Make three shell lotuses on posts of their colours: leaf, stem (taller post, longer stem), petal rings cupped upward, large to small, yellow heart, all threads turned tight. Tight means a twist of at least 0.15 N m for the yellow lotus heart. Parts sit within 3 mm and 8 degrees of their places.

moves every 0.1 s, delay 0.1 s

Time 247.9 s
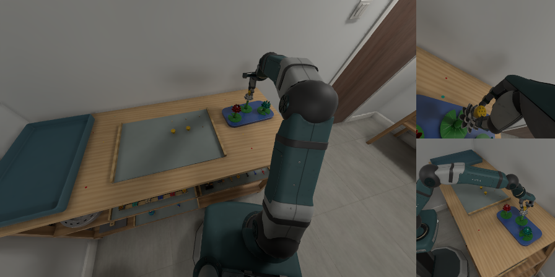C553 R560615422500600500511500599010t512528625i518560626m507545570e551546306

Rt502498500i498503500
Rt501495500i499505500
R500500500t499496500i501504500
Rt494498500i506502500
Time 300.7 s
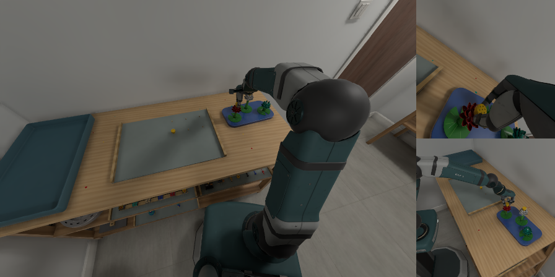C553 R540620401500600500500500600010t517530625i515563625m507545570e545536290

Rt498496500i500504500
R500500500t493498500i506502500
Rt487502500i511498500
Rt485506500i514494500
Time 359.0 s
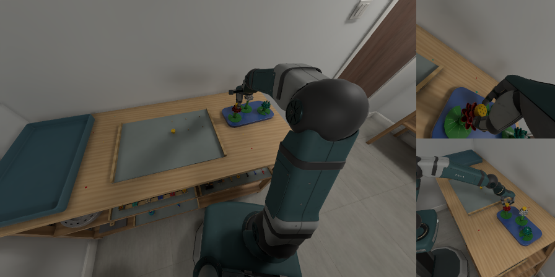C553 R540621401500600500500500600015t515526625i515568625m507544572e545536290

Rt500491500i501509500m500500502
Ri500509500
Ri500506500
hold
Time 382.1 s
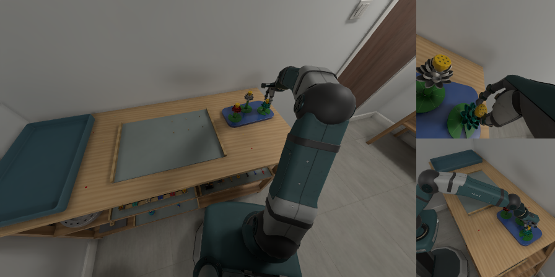C553 R588626416500600500528500596000t503537625i529558625m507545569e560547306

Rt512508498i494490496
Rt512510497i494490496
Ri493490495
Rt512512496i494489495
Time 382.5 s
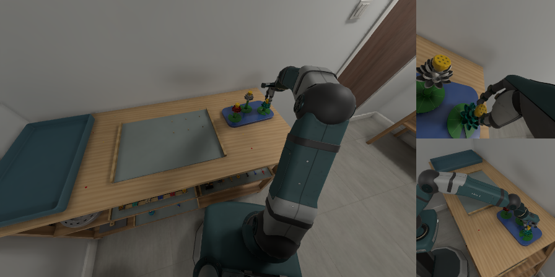C553 R588626416500600500528500596004t507534625i525561625m507545569e560547306

Rt512513495i495488495
Ri496487496
Rt509515495
Rt504500500i497501500
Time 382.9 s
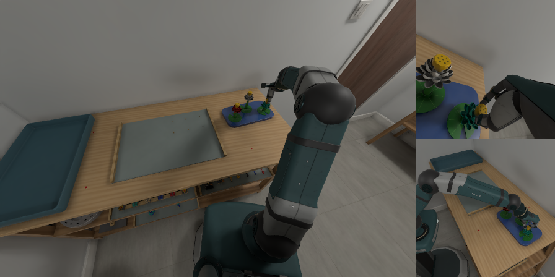C553 R588626416500600500527500596008t514531625i517563625m507545569e560547306

Rt503498500i499503500
Rt502496500i499505500
Rt499497500i501503500
Rt492499500i507501500
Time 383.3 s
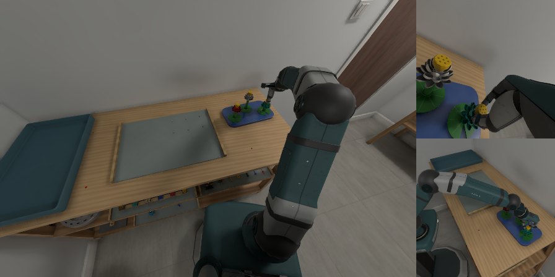C553 R588626416500600500527500596012t517528625i515567625m507545569e560547306

Rt486503500i513497500
Rt485507500i514494500
Rt491508499i508493499
Rt501510499i500490498
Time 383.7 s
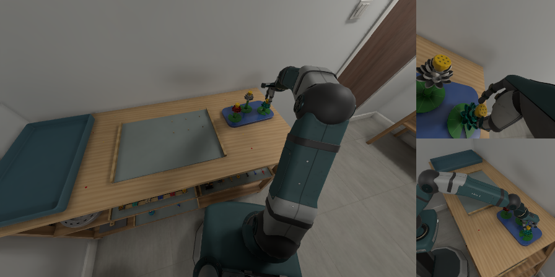C553 R588626416500600500528500596011t504529625i528565626m507545569e560547306

Rt508513498i494487497
Rt511513498i493486496
Rt511509499i494490497
Rt512508499
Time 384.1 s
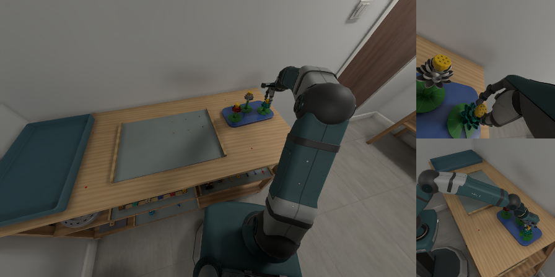C553 R588626416500600500528500596000t503537624i528558625m507545569e560547306

Rt512509498i494490496
Rt512510497
Rt513512496i494489495
Rt513513495i494488495
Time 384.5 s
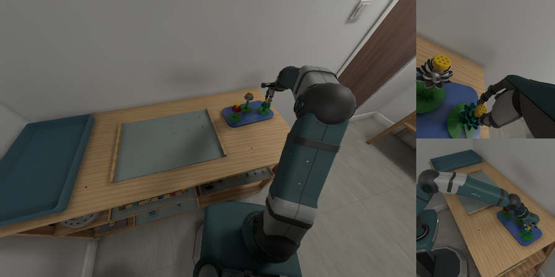C553 R588626416500600500528500596005t507533625i525561626m507545569e560547306

Ri494488495
Rt510515495
hold
Rt503499500i498502500
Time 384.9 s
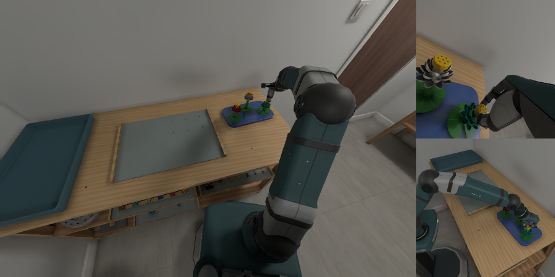C553 R588626416500600500527500596008t514531625i517563625m507545569e560547306

Rt502496500i498505500
Ri499505500
Rt495498500i505503500
Rt488501500i511499500
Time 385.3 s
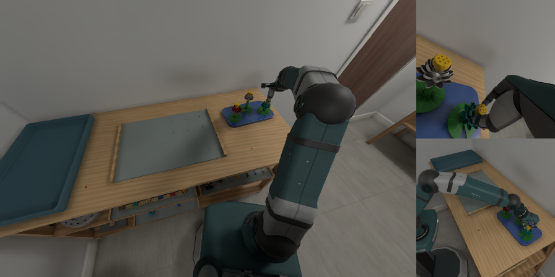C553 R588626416500600500527500596014t517527625i515568625m507545569e560547306

Rt484505500i514494500
Rt488507499i511492499
Rt497509499i504491499
Rt506512499i496489498
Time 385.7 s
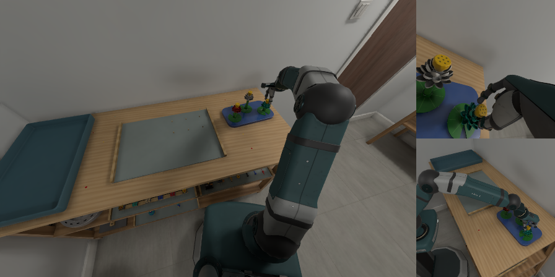C553 R588626416500600500528500596006t501532625i530562625m507545569e560547306

Rt511514498i493487496
Rt512509499i494490497
hold
Rt512509498i494490496
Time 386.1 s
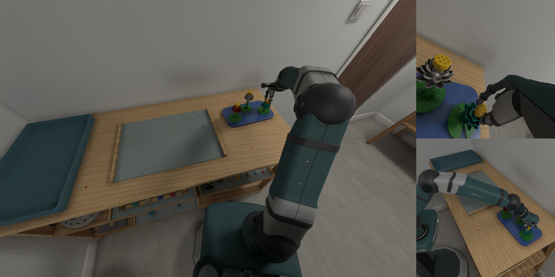C553 R588626416500600500528500596001t504536625i528559625m507545569e560547306

Rt512510497
Rt512511496i493489495
Rt512512496
Rt512513495i495488495
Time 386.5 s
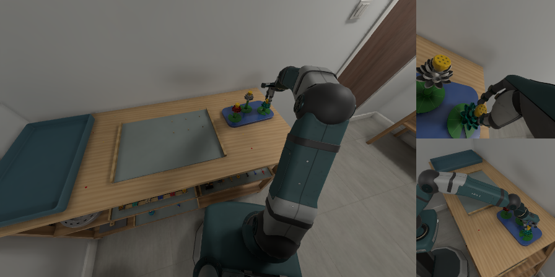C553 R588626416500600500527500596005t508533625i524561626m507545569e560547306

Rt510515495i496487495
Rt509516495
Rt504500500i497501500
Rt503497499i499504500
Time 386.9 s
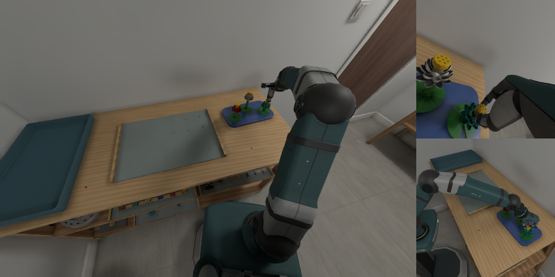C553 R588626416500600500527500596008t515531625i516563625m507545569e560547306

R500500500t501496499i499505500
Rt497497500i502503500
Rt491499500i509500500
Rt486504500i514496500
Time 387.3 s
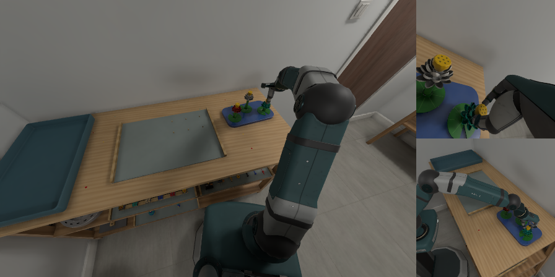C553 R588626416500600500528500596015t516527625i516568625m507545569e560547306

Rt486507500i513494500
Rt493508500i507493500
Rt502511499i499490498
Rt509514498i493486496
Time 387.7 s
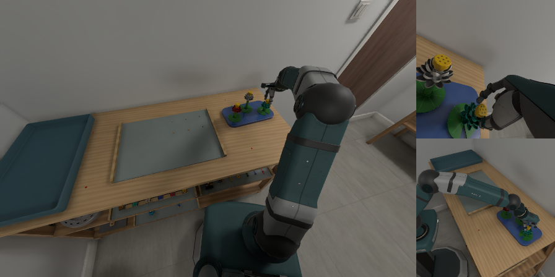C553 R588626416500600500528500596004t502534625i531561625m507545569e560547306

Rt510513498i493487496
Rt511508499i494490497
Rt512509498
Rt512509498i494490496
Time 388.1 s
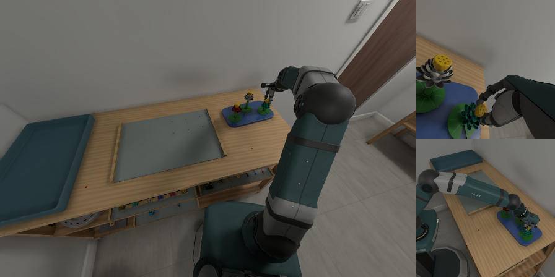C553 R588626416500600500528500596001t504536625i527559625m507545569e560547306

Rt512511497i494490495
Rt512512496i494489495
Rt512513495i495488495
Rt511514495i495487495
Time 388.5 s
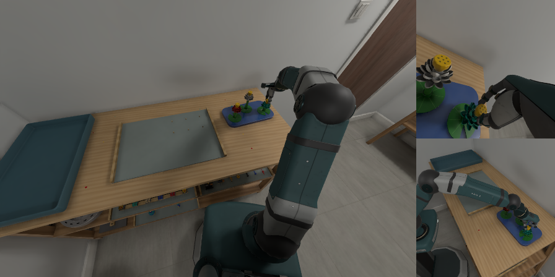C553 R588626416500600500527500596006t509533625i522562625m507545569e560547306

Rt510515495
Ri499486496
Rt502498499i499503500
Rt501496499i499505500
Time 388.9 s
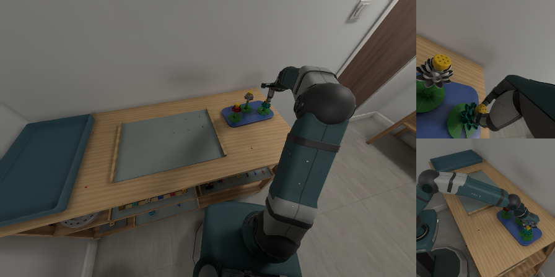C553 R588626416500600500527500596009t517531625i515564625m507545569e560547306

Rt499496500i501505500
Rt493498500i506502500
Rt487502500i512498500
Rt485506500i514494500
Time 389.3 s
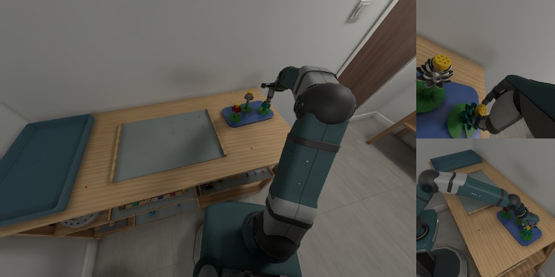C553 R588626416500600500528500596015t513527625i519568625m507545569e560547306

Rt490508500i510493500
Rt499510500i502491499
Rt507513499i495488497
Rt511514498i493486496
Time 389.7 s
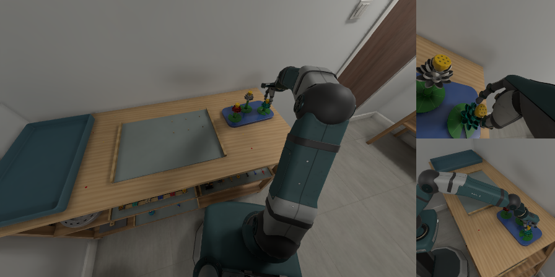C553 R588626416500600500528500596001t502536625i530559625m507545569e560547306

Rt512509499i494490497
hold
Rt512509498i494490496
R500501500t512510496i494490495
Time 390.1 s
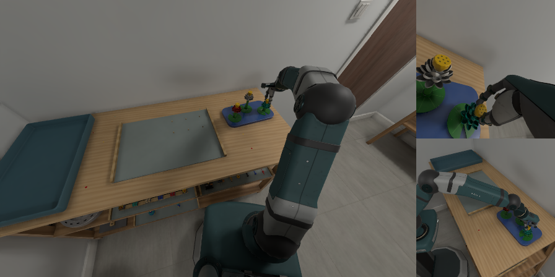C553 R588626416500600500528500596002t505535625i527559626m507545569e560547306

Rt512511496i493489495
Rt513512495
Rt512514495i495488495
Ri497487495
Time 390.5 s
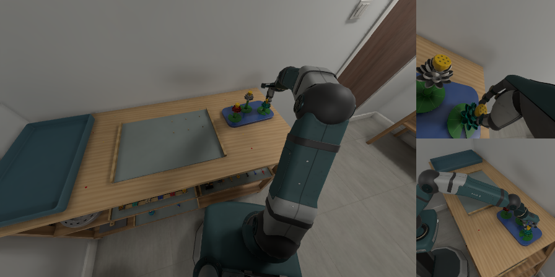C553 R588626416500600500527500596007t511531625i520563625m507545569e560547306

Rt509516495i498486496
Rt504500500i498501500
Rt503497500i499504500
Rt501496500i499505500
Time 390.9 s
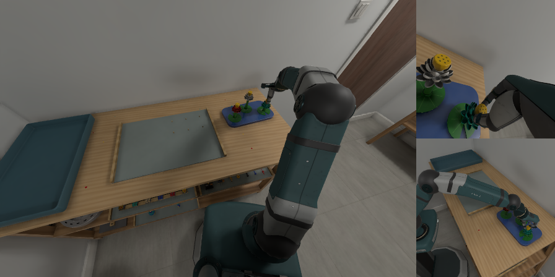C553 R588626416500600500527500596010t517530625i515565626m507545569e560547306

Rt496497500i504503500
Rt489500500i510500500
Rt485505500i514495500
Rt486507500i512493500
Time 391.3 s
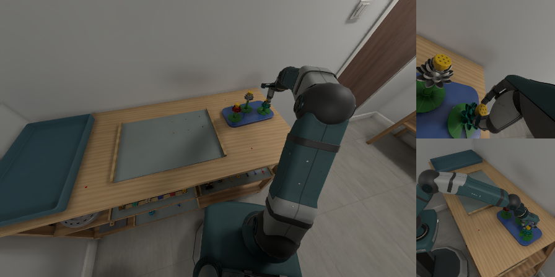C553 R588626416500600500528500596014t510527625i522568626m507545569e560547306

Rt495509499i505492499
Rt504512499i497489498
Rt511514498i493486496
Rt513509499i494490497
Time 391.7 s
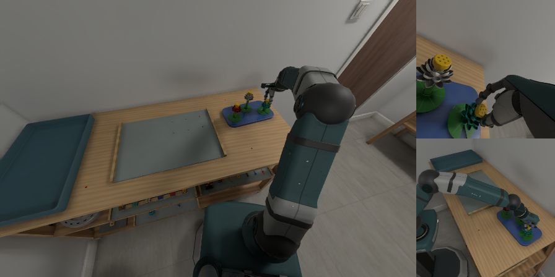C553 R588626416500600500528500596000t503536625i529558625m507545569e560547306

hold
Rt512509498i494490496
Rt512510497i494490496
Rt512511496i494489495
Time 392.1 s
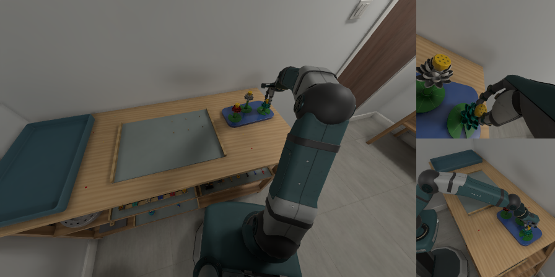C553 R588626416500600500528500596003t506534625i526560626m507545569e560547306

Rt512512496i494489495
Rt512513495i494488495
Rt511515495
Ri498486496
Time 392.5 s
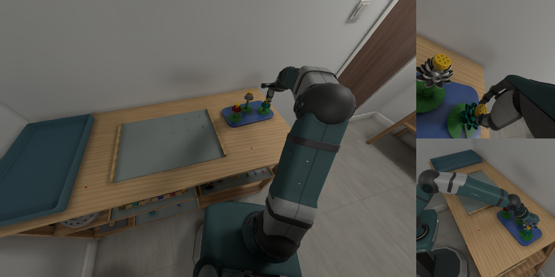C553 R588626416500600500527500596008t512531625i519563625m507545569e560548306

Rt504500499i497501500
Rt503498499i498503500
Rt502496500i498505500
Rt499497500i502503500
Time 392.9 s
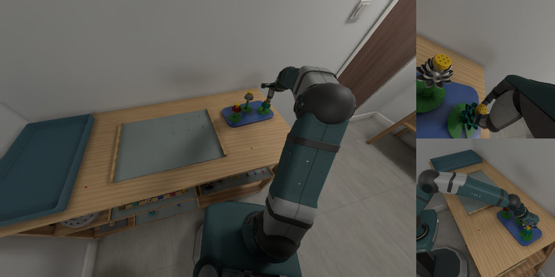C553 R588626416500600500527500596011t517529624i515566626m507545569e560547306

Rt492499500i507501500
Rt486503500i513497500
Rt485506500i514494500
Rt491508500i508493500
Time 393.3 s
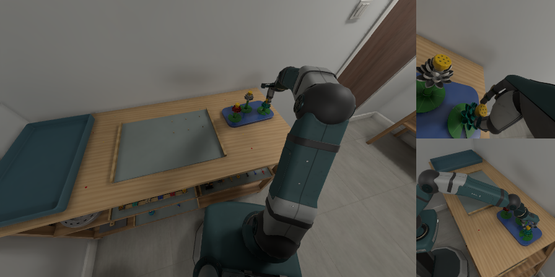C553 R588626416500600500528500596014t510527625i522567626m507545569e560547306

Rt500510499i500490498
Rt508513498i494487496
Rt511514498i493486496
Rt512508499i494490497
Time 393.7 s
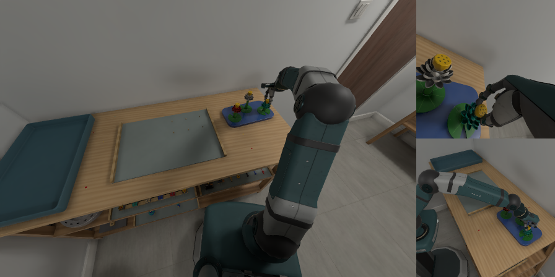C553 R588626416500600500528500596000t503537624i528558625m507545569e560547306

Rt512508499
Rt512509498i494490496
Rt512510497i494490495
Rt512512496i494489495
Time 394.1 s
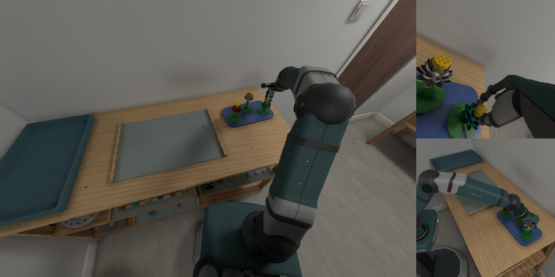C553 R588626416500600500528500596004t506534625i525561626m507545569e560547306

Rt512513495i494488495
Rt511514495
Rt510515495i497486495
hold
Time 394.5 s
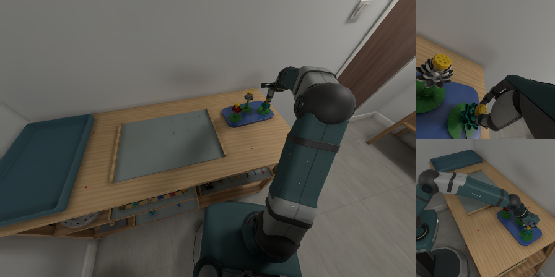C553 R588626416500600500527500596008t513531625i517563625m507545569e560548306

Rt503499500i498502500
Rt502496499i499505500
Rt501496500i500505500
Rt495498500i505503500
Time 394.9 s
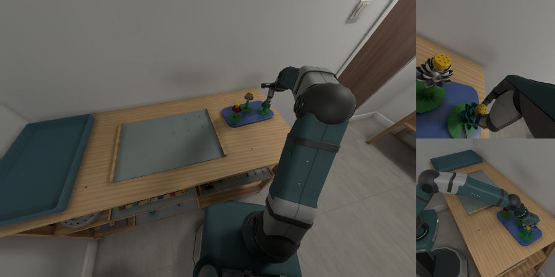C553 R588626416500600500527500596011t517529625i515566625m507545569e560547306

Rt488501500i511499500
Rt484506500i514495500
Rt488508500i511493500
Rt497509499i504491499
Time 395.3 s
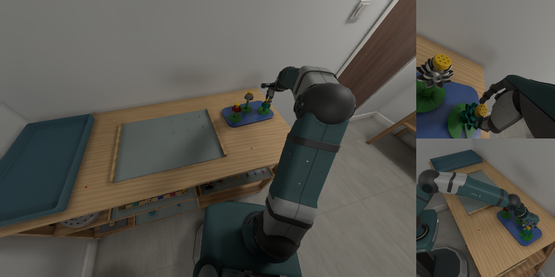C553 R588626416500600500528500596010t503530625i528565625m507545569e560547306

Rt506512499i496488498
Rt511514498i493486496
Rt512509499i494490497
hold
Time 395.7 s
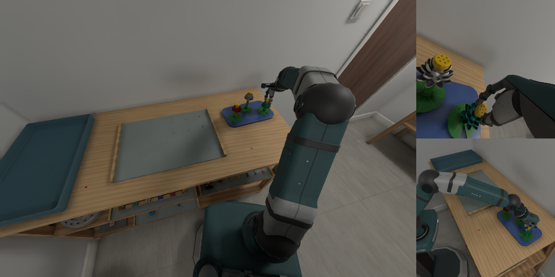C553 R588626416500600500528500596000t503537625i528558625m507545569e560547306

Rt512509498i494490496
Rt512510497i494490495
Rt512511496i493489495
Rt513512496
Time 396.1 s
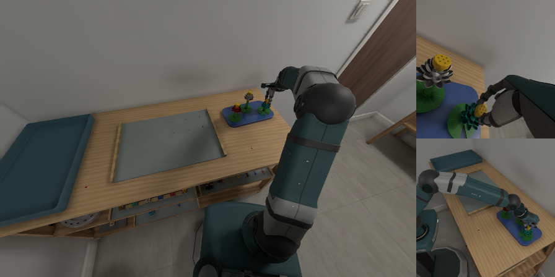C553 R588626416500600500527500596004t507534625i525561625m507545569e560547306

Rt512513495i495488495
Rt511515495i496487495
hold
Rt504500500i498501500
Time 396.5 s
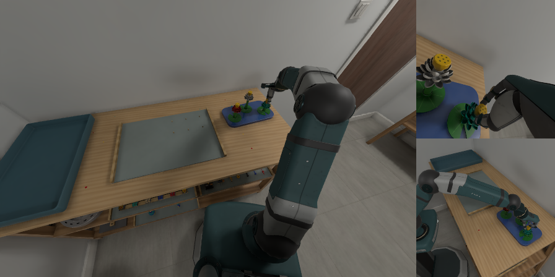C553 R588626416500600500527500596008t515531625i517563625m507545569e560548306

Rt502497499i499504500
R500500500t501496499i499505500
Rt497497500i502503500
Rt491500500i509500500
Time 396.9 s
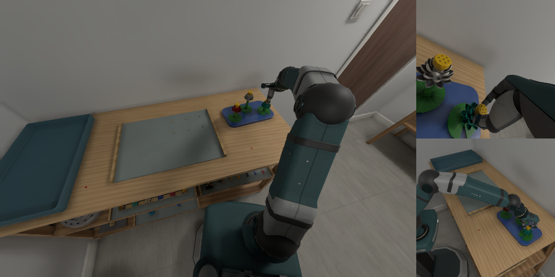C553 R588626416500600500527500596013t517528624i515567625m507545569e560547306

Rt486504500i514496500
Rt486507500i513493500
Rt493508500i506493500
Rt502511499i498490498
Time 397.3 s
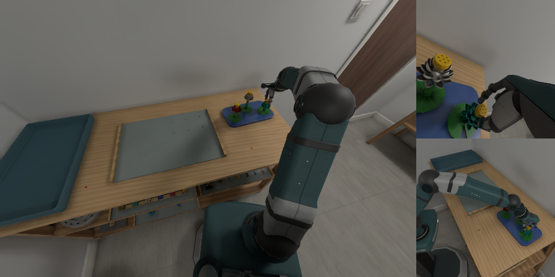C553 R588626416500600500528500596008t502531625i530563625m507545569e560548306

Rt510514498i494487496
Rt510513498i493487496
Rt512508499i495490497
Ri494490496
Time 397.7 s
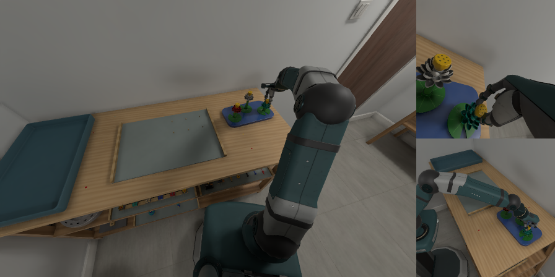C553 R588626416500600500528500596000t503537625i528559625m507545569e560547306

Rt512509498
Rt513510496i494489495
Ri494489495
Rt513512495i494488495
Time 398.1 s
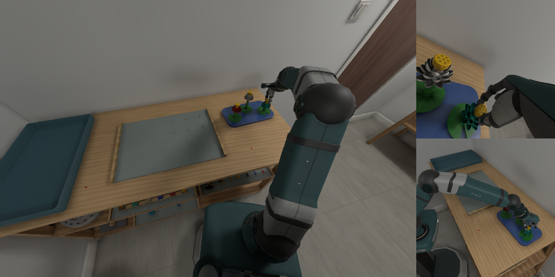C553 R588626416500600500527500596004t507534625i525561625m507545569e560548306

Rt512514495i495487495
hold
Ri499486496
Rt503499500i498503500
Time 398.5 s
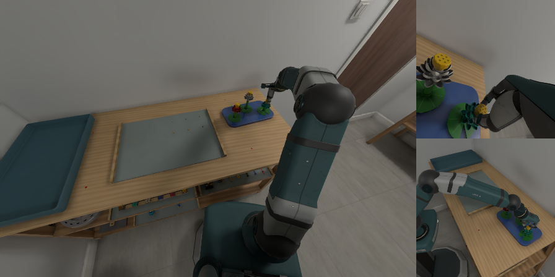C553 R588627416500600500528500596008t515531625i517563625m507545569e560548306

Rt502496500i498505500
Rt499496500i500505500
Rt493498500i506502500
Rt487502500i512498500
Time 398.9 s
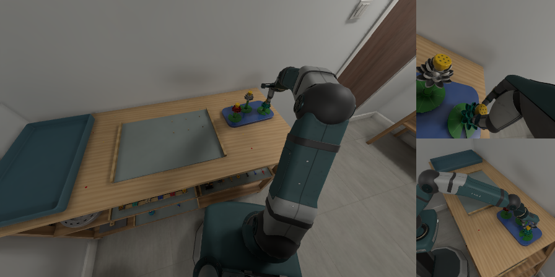C553 R588626416500600500528500596014t517527625i515568625m507545569e560547306

Rt485506500i514494500
Rt490508500i510493500
Rt499510499i502491499
Rt507513498i495488497
